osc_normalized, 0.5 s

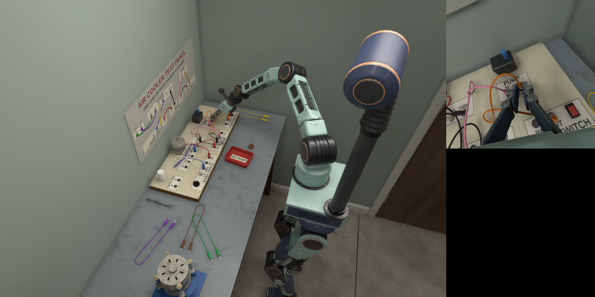R 615 -434 70, 61 -7 -79, -15 -99 -3, 11. Base. Camera 90 861 1245, 24 -65 -72, -95 -32 -2

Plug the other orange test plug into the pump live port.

[-0.001, -0.001, -0.052, 0.000, 0.000, 0.000, 1.00, 0.000, 0.000, 0.000]
